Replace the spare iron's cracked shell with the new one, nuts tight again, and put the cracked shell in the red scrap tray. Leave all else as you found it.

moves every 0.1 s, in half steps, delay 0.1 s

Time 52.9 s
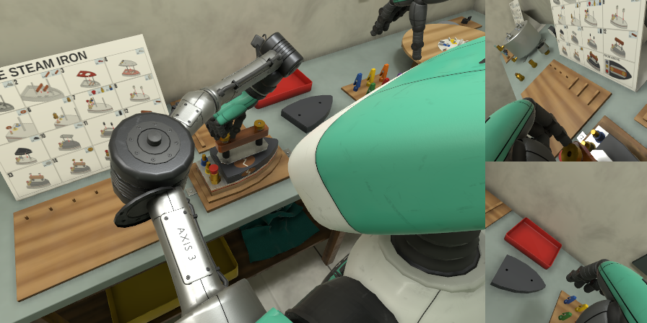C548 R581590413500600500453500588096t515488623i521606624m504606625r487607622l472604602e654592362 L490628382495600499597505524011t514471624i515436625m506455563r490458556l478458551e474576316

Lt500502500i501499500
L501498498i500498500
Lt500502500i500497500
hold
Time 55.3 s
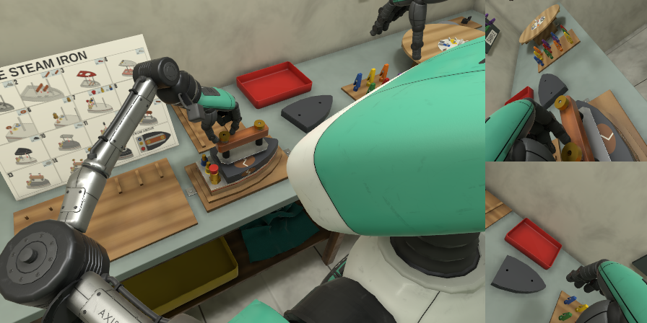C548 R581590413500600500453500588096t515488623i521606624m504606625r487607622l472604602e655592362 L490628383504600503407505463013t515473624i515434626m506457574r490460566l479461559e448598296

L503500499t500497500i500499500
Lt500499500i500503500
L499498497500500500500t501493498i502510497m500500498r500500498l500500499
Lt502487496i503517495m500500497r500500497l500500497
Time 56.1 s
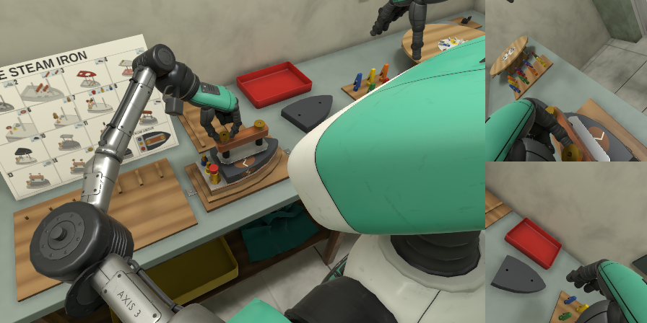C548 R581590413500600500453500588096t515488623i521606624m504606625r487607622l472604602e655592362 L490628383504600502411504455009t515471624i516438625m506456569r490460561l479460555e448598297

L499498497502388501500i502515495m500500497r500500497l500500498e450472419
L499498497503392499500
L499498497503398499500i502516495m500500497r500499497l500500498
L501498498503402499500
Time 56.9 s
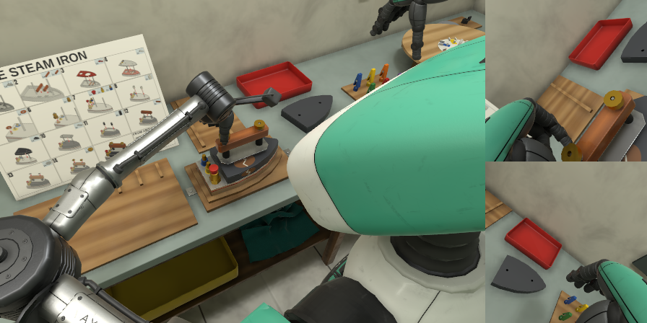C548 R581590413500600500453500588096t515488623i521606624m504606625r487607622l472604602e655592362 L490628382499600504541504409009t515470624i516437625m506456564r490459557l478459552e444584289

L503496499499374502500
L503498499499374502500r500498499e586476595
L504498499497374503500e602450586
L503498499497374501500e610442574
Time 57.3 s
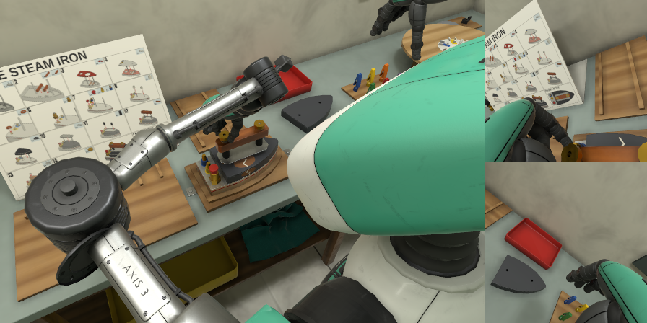C548 R581590413500600500453500588096t515488623i521606624m504606625r487607622l472604602e655592362 L490628382496600502593504463010t515471624i516437625m506455562r490457556l478458551e460578307

L503496499499376502500t502487496i502514495e606472566
L503496499499412502500t501494499i501506499
L501498498497460501500t500501500i500499500
Li500499500
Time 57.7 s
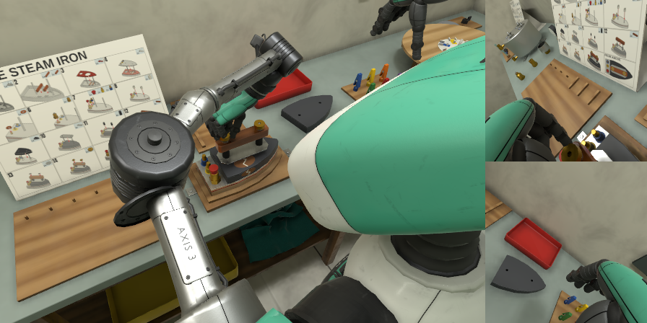C548 R581590413500600500453500588096t515488623i521606624m504606625r487607622l472604602e655592362 L490628382495600499597505524011t515472624i516436626m506455562r490457556l478458551e474576316

L501498498t500502500i500499500
Lt500502500i500498500
Lt500504500i500495500m500500501r500501501
Lt500503500i499495500m500501505r500502503l500501501
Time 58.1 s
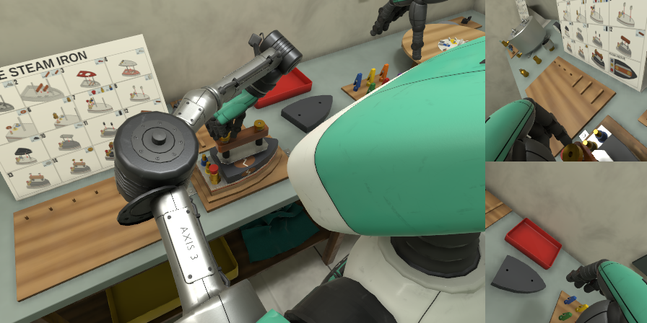C548 R581590413500600500453500588096t515488623i521606624m504606625r487607622l472604602e655592362 L490628382495600498597505524017t515476624i516432626m506455563r490458556l478458551e475576316

Lm500502507r500502506l501502505
Lm500502508r500500505l500502504
L501500498500504500500m500500506r500501503
L500500500500540500500m500499504r500500502l501502503e476478479
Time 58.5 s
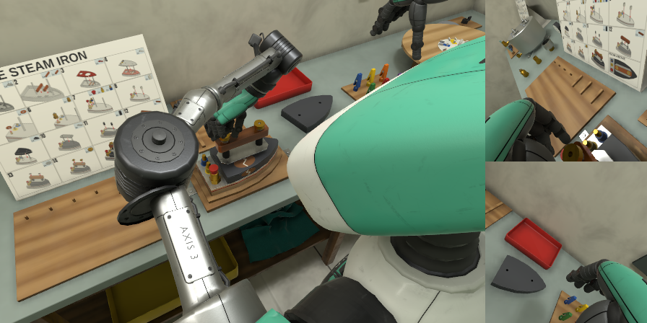C548 R581590413500600500453500588096t515488623i521606624m504606625r487607622l472604602e655592362 L490628382495600498597505523018t515476624i515429626m507458571r490459561l478460555e474576316

L499498502502588501500m500500502r500500502e449452451
L498496499502618501500m500500502r500500502
L499498496500626500500r500500502l500500501
L499498497500626500500r500500502
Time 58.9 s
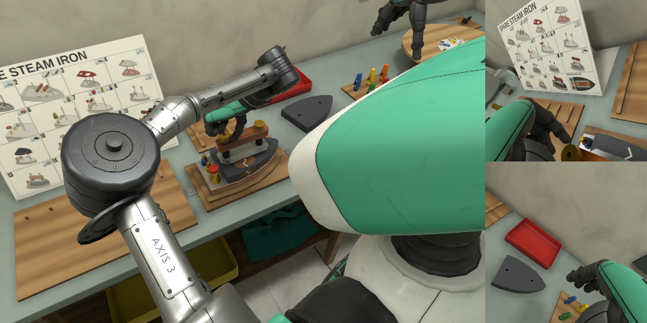C548 R581590413500600500453500588096t515488623i521606624m504606625r487607622l472604602e655592362 L490628382495600502582505443018t515477624i515429626m507457574r490459564l479462558e461569303

L500498500500626500500l500499501e412520411
L500500500501620498500r500500502
L500498500501614498500l500499501e442536429
L498500499501608498500
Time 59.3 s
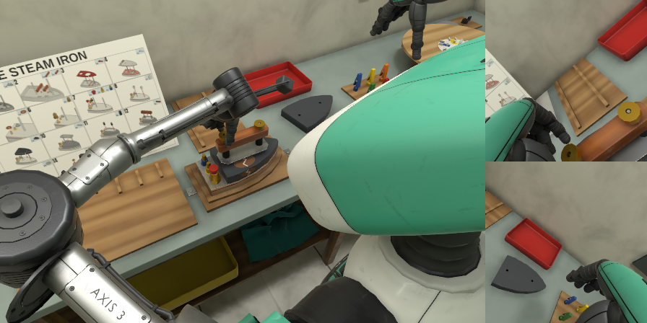C548 R581590413500600500453500588096t515488623i521606624m504606625r487607622l472604602e655592362 L490628382498600504522504402018t515477624i515429626m507457574r490459566l479461559e445574287

L497498501503600499500
L495498502503594499500
L497500503501594498500
L499500504501594498500e503580528
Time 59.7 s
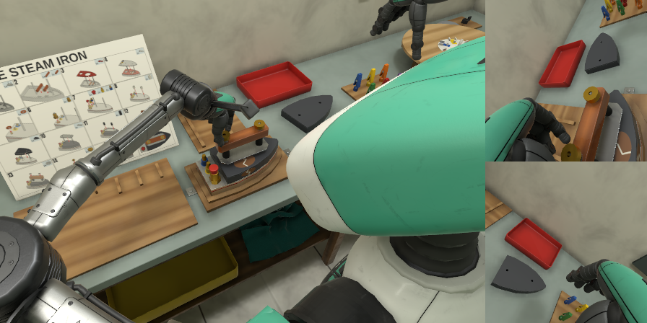C548 R581590413500600500453500588096t515488623i521606624m504606625r487607622l472604602e655592362 L490628383501600504447504416018t515477624i515429626m507457574r490459566l479461559e441584284

L499500502499596497500t500497500i500505500e519592549
L497502501499606497500t500495500i500506500
L500502500499608497500i500506500
L504500501499572497500t500496500i500506500
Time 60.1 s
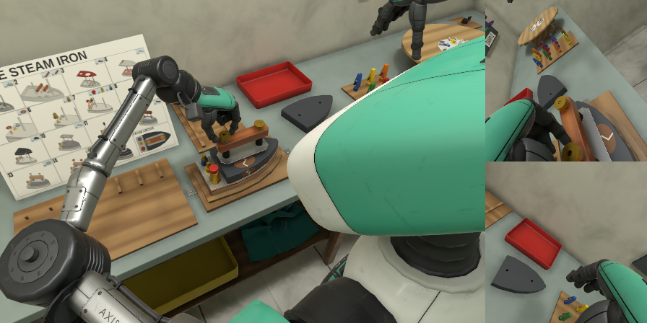C548 R581590413500600500453500588096t515488623i521606624m504606625r487607622l472604602e655592362 L490628383504600503407505464012t515473624i515433626m507457574r490459566l479461559e448598296

Lt500496500i500502499
L501498498500504500500i501505498
Lt501490497i502511497m500500498r500500497l500500498
Lt502484495i503517495m500500497l501500497
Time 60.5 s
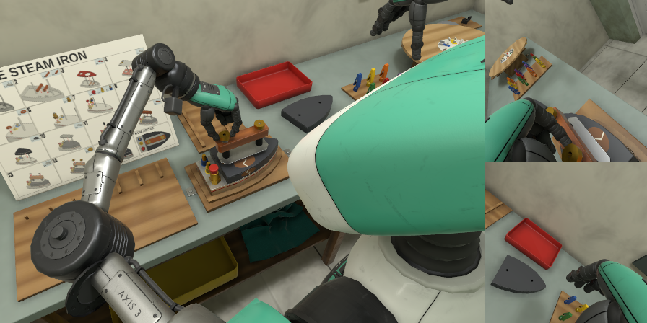C548 R581590413500600500453500588096t515488623i521606624m504606625r487607622l472604602e655592362 L490628383505600502403506476010t514472625i515436625m507457574r490459566l479461559e450598299

L500500500499490502500t502483495m500500497
L498500499499450502500t502483495i502517494m500500497r500500497l501499497
L498498499500410500500m500500497e450488430
L497498497500394500500t502482495m500500497r500500497l500500498
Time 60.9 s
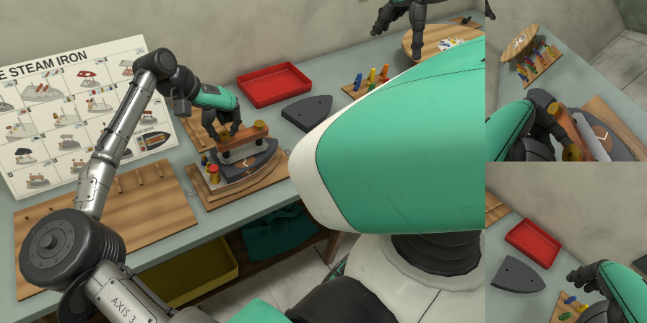C548 R581590413500600500453500588096t515488623i521606624m504606625r487607622l472604602e655592362 L490628383503600503421505439009t515471624i515438625m507457569r490459562l479460555e445597292

L499498497501396498500m500500497r500500497l500500498
L501498498503398499500
L501498498502400501500m500500497r499500497l500499498
L501498498500398500500e507474509
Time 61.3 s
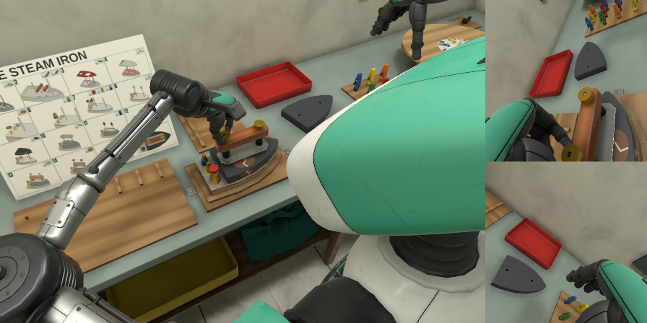C548 R581590413500600500453500588096t515488623i521606624m504606625r487607622l472604602e655592362 L490628383501600505473505404009t514471624i515437625m507457567r490459559l479460553e440590284

L501498498500394500500t503484495m500500497r500499498
L501496498502388501500m500499498l500499499
L503496499499386502500
L503494499499384502500m500499499r500499499e563460581
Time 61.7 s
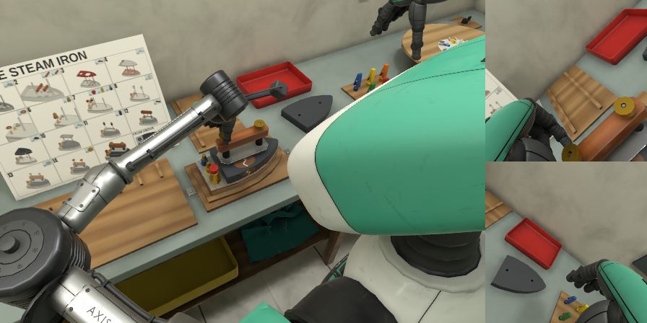C548 R581590413500600500453500588096t515488623i521606624m504606625r487607622l472604602e655591362 L490628382499600504547504412009t515470624i515437625m507456564r490458557l478459551e446585293

L503494499499384502500
L504494499499384502500e592450583
L504496499497384501500e604438574
L502494501497390503500e600452560
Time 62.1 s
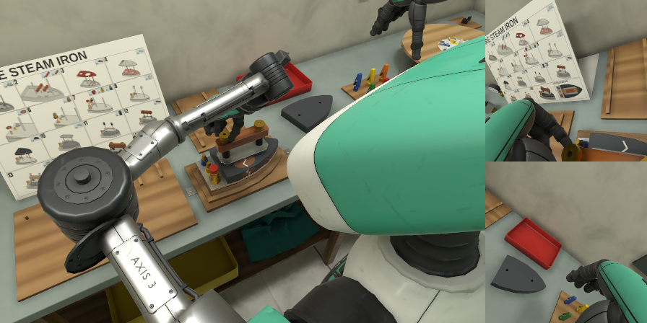C548 R581590413500600500453500588096t515488623i521606624m504606625r487607622l472604602e655592362 L490627382496600502597504475009t516471624i515437625m507455563r490458557l478459551e463576308

L500494500497406501500
L501492498497432501500e556502534
L501498498498466499500
hold
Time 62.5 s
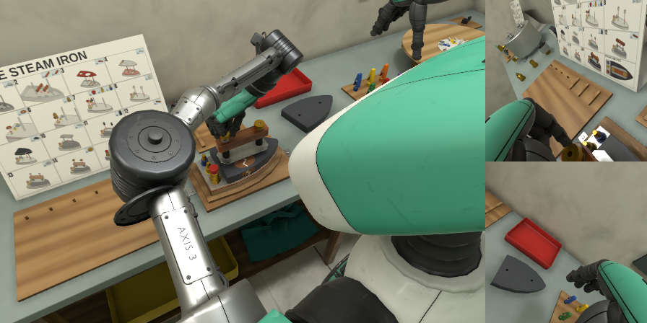C548 R581590413500600500453500588096t515488623i521606624m504606625r487607622l472604602e654592362 L490627382495600498597505524009t516471624i515437625m507455563r490458557l478459551e475575316

hold
hold
L501480498
L496464499500504500500e501472492
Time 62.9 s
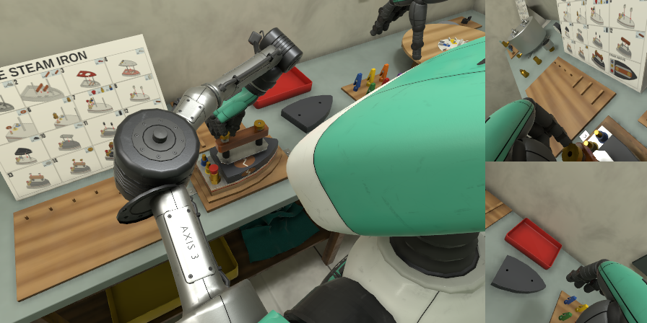C548 R581590413500600500453500588096t515488623i521606624m504606625r487607622l472604602e654592362 L490624382495600498597505524009t516471624i515437625m507455563r490458557l478459551e475574315

L478460490500518500500e482456473
L458470481500536500500e456446449
L438494472500554500500t500483495r499499499e427460430
L428512471502566501500e410482418
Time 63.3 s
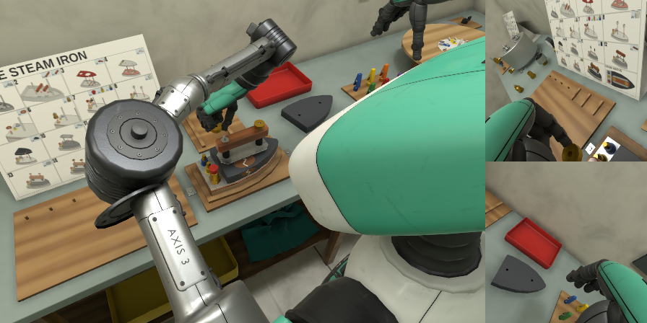C548 R581590413500600500453500588096t515488623i521606624m504606625r487607622l472604602e655592362 L482620379495600500600505501009t516471624i515437625m507455563r490458556l478459551e467565306

L430534470502570501500e404504410
L438552472500570500500e412524412
L441560473500570500500e420538413
L443564474500572500500e426546407
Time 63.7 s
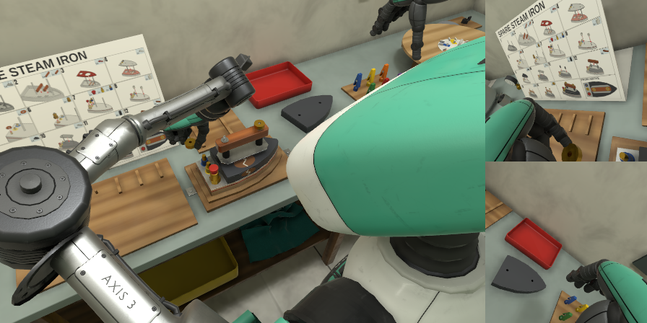C548 R581590413500600500453500588096t515488623i521606624m504606625r487607622l472604602e655592362 L467631373496600502584505447009t515471624i515437625m507455563r490457556l478459551e448569288

L443566474502572501500e437544402
L443568474502568501500
L452564479502556501500
L465562486500542500500
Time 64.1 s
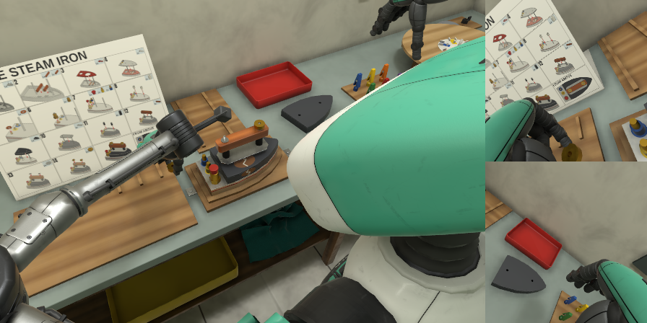C548 R581590413500600500453500588096t515488623i521606624m504606625r487607622l472604602e655592362 L458643369497600504556505417009t515471624i515437625m507455563r490457556l478459551e438578270

L481558493500524500500
L490552499500510500500
L496548499e498518506
L498544499e499514508
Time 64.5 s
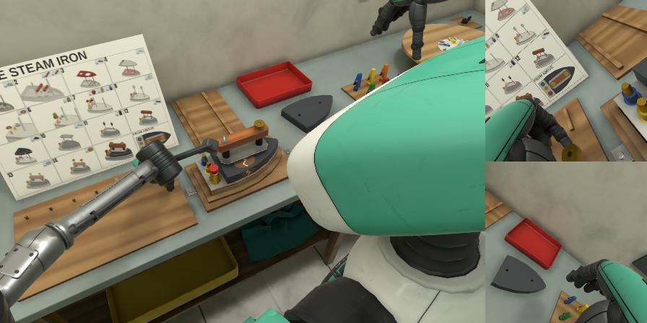C548 R581590413500600500453500588096t515488623i521606624m504606625r487607622l472604602e655592362 L455656368497600504546505411009t515471624i515437625m507455563r490457556l478459551e436584268

L500530500
L500518500
L500510500
L500508500
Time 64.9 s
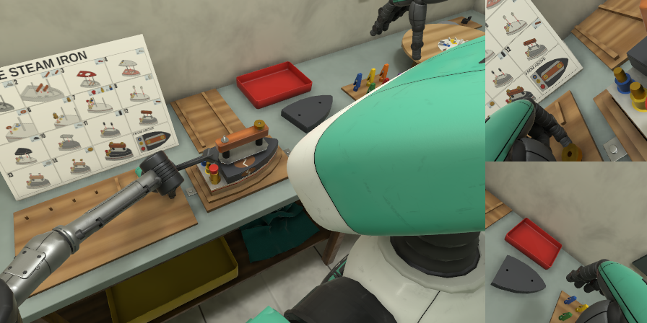C548 R581590413500600500453500588096t515488623i521606624m504606625r487607622l472604602e655592362 L455660368497600504546505412009t515471624i515437625m507455563r490457556l478459551e436585269

hold
L500502500
hold
hold
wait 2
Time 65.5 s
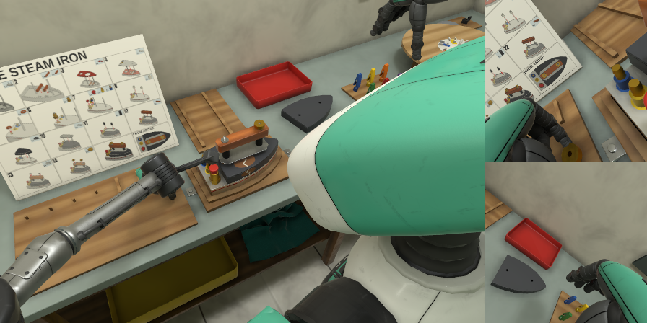C548 R581590413500600500453500588096t515488623i521606624m504606625r487607622l472604602e655592362 L455660368497600504546505412009t515471624i515437625m507455563r490457556l478459551e436586269

Lt500491498i501509498
Lt501500500i500501500
Lt500501500i500499500
Lt500502500i500499500
Lt500503500i500499499
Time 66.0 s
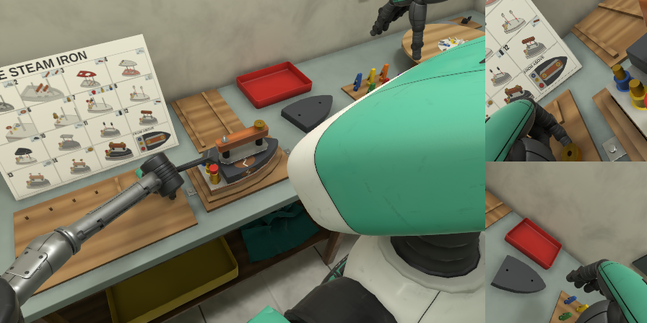C548 R581590413500600500453500588096t515488623i521606624m504606625r487607622l472604602e655592362 L455660368497600504546505412011t515471624i515434626m507455563r490457556l478459551e436586269

Lt500504500i500498499
Lt500508500i500494499m500500502r500502503l500500502
Lt500509500m500502507r501503504l500501503
Lt500508500m499502508r500500505l501502506
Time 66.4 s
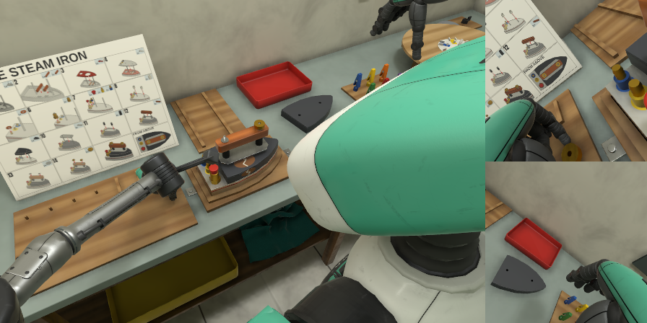C548 R581590413500600500453500588096t515488623i521606624m504606625r487607622l472604602e655592362 L455660368497600504546505412020t515477624i515429625m507457567r490459559l478459553e436586269

Lt500506501i500499501m499501507r500500503
Lm499499505r500500502l500500503
Lm500500502r500500502l500500502
L501500498i500501500m500499502r500500502l500500502
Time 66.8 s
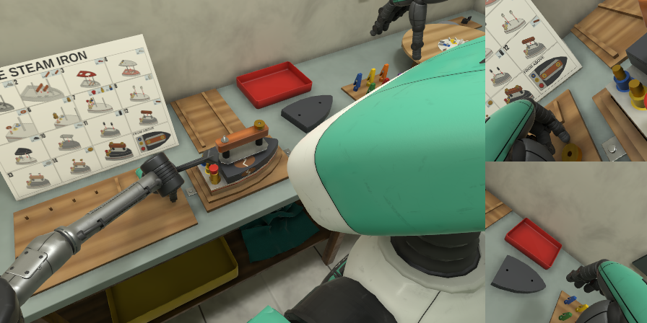C548 R581590413500600500453500588096t515488623i521606624m504606625r487607622l472604602e655592362 L455660368497600504546505412022t515479624i515428626m506457573r490459563l478460558e436586269

Lr500500502
Lr500500502
L500488500t499502500r500500502
L500466500
L504438501502502501500t500499500r500501501
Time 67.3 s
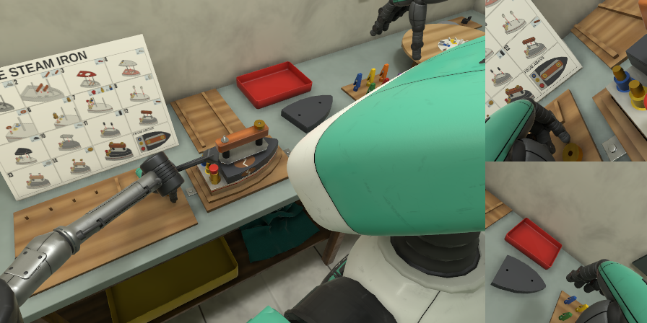C548 R581590413500600500453500588096t515488623i521606624m504606625r487607622l472604602e655592362 L455656368497600504546505412024t515481625i515428626m506456574r490459565l478460559e436585268

L511420504500504500500t500497500r500501501e505462491
L524412510500508500500e508460501
L543412521500514500500e513456513
L559418527500520500500
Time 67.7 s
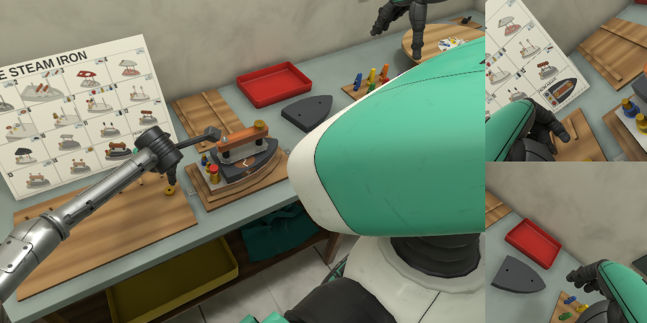C548 R581590413500600500453500588096t515488623i521606624m504606625r487607622l472604602e655592362 L462638371498600505540506408021t515479625i515428626m506456574r490460566l478460559e437577268

L564414530500522500500
L568422530500522500500
L571424533500522500500
L579442536500522500500e525470543
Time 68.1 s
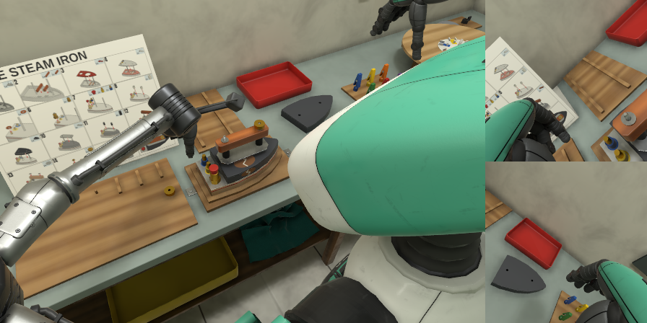C548 R581590413500600500453500588096t515488623i521606624m504606625r487607622l472604602e655592362 L474624376498600505526506404021t515478625i515428626m506456574r490460566l478460559e441571274

L588462539501522498500e530476553
L595480543501524498500e534484560
L597492544500522500500
L597498544500522500500i500500499
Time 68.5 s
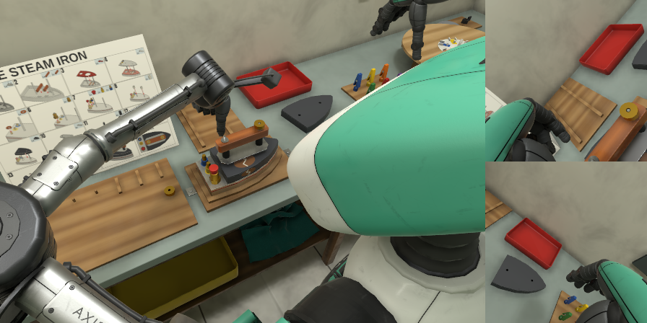C548 R581590413500600500453500588096t515488623i521606624m504606625r487607622l472604602e655592362 L493619385499600505510505401021t515478625i515428626m506456574r490460566l478460559e448567287

L596502542501522498500
L579508536503518499500
L549520523502510501500i500499501e523504531
L524524510
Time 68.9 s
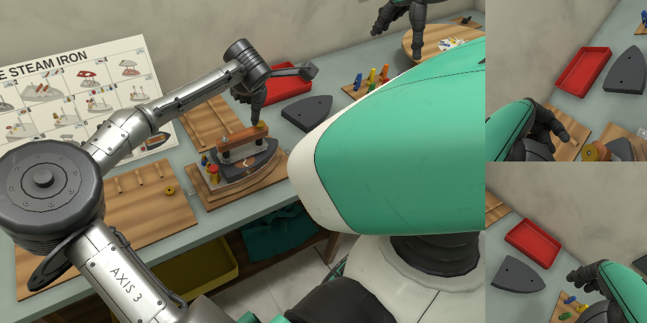C548 R581590413500600500453500588096t515488623i521606624m504606625r487607622l472604602e655592362 L509621392499600505498505400022t515478625i515428625m506456574r490460566l478460559e456568298

L508512503501502498500
Li500501500
hold
hold
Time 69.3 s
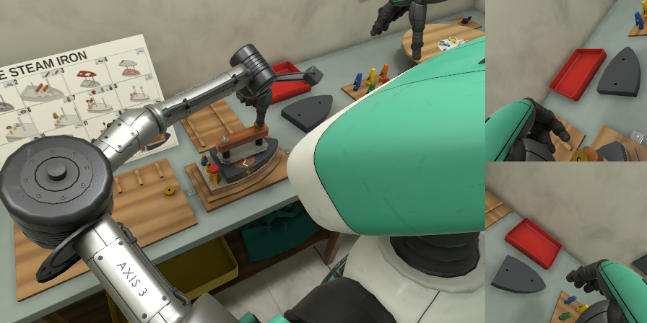C548 R581590413500600500453500588096t515488623i521606624m504606625r487607622l472604602e655592362 L510623393500600505497505400022t515478625i515427626m506456574r490460566l478460559e456569298

L498514499i500501500
L496528501
L496532501499500502500
L498524499
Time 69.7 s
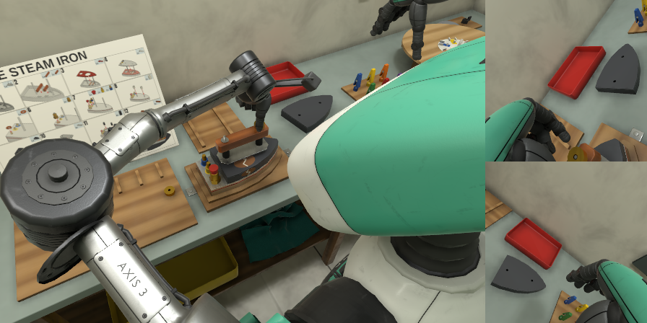C548 R581590413500600500453500588096t515488623i521606624m504606625r487607622l472604602e655592362 L509628393500600505497505400021t515478625i515428626m506456574r490460566l478460559e455571299

L501514498
hold
hold
Lt500497500i500504500
Lt500491500i500510500
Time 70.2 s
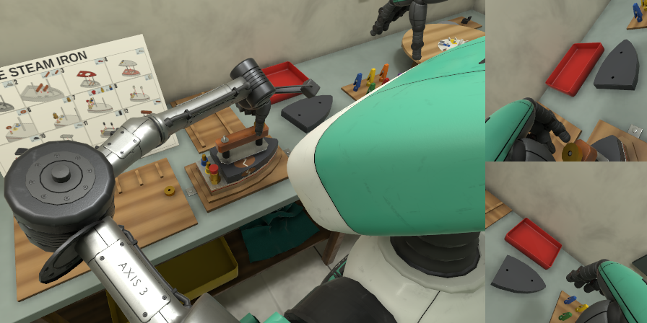C548 R581590413500600500453500588096t515488623i521606624m504606625r487607622l472604602e655592362 L509629393500600505497505400021t515478625i515428626m506456574r490460566l478460559e455571299

Lt500488500i500513500
Lt501489498i501512497m500500499r500500499
Lt503475490i505526489m500500497r500500497l501500498
Lt505461480i508538478
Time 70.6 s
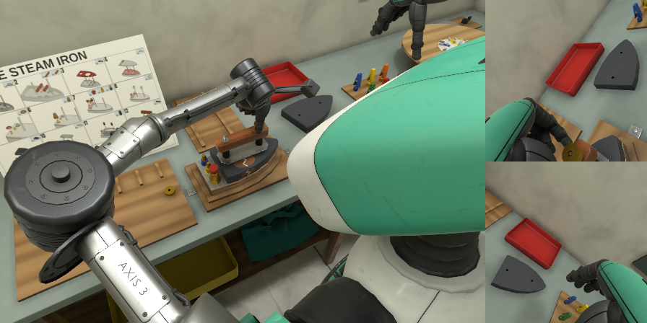C548 R581590413500600500453500588096t515488623i521606624m504606625r487607622l472604602e655592362 L509629393499600505497505400009t516470624i518436626m506456573r490460565l479461559e455571299

Lt505459478i506540476m500500497r500500497l501500497
Li502540476m500500497r500500497
Lm500500497r500500497l500500498
Lm500500497r500500497l500500498
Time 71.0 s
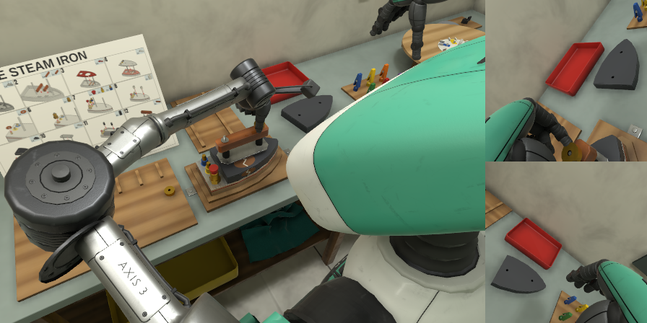C548 R581590413500600500453500588096t515488623i521606624m504606625r487607622l472604602e655592362 L510629392499600505497505400007t515469624i516437625m506456570r490460562l479460556e455571299

Lm500500497r500500497l500500498
hold
Lt506460479m500500497r500499498l500499498
L500498500500492500500
L501498503502478501500m500500497r500499498l500499498
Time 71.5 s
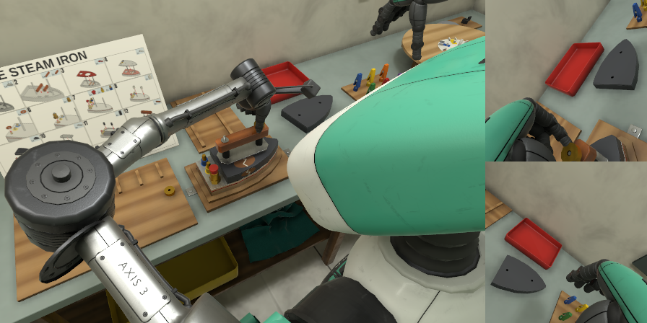C548 R581590413500600500453500588096t515488623i521606624m504606625r487607622l472604602e655592362 L510629392500600505498505400007t515469624i516437625m506456565r490460558l479460553e456571299

L501496503502470501500e519482511
L499496502500466500500
L499498502500466500500t509460479i508539477m500499499r499499499l500499499
L499496502500464500500
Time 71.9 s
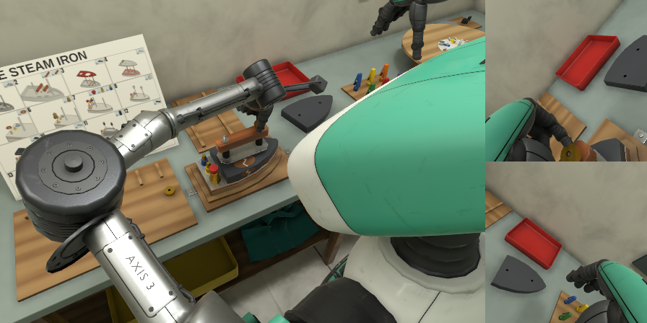C548 R581590413500600500453500588096t515488623i521606624m504606625r487607622l472604602e655592362 L510629393499600505518505402007t510469623i516437625m506456563r490459557l478459551e460568302

L497496501500472500500
L497496501500484500500t514460479r500498500
Lt516459478
L496496499502496501500e506490500
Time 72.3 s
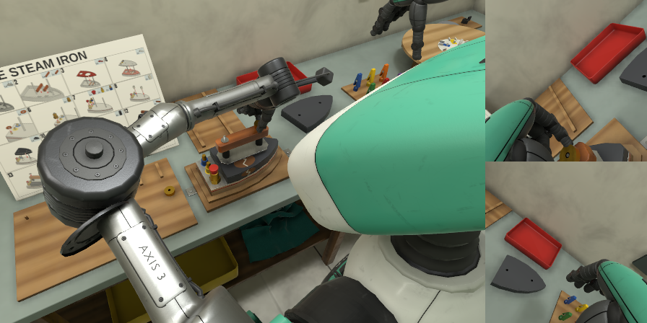C548 R581590413500600500453500588096t515488623i521606624m504606625r487607622l472604602e655592362 L510629393498600505534505406007t508469623i517438625m506455562r490457556l478458551e462567304

hold
L498496499500496500500t517459477i507538478
hold
L498496499500496500500
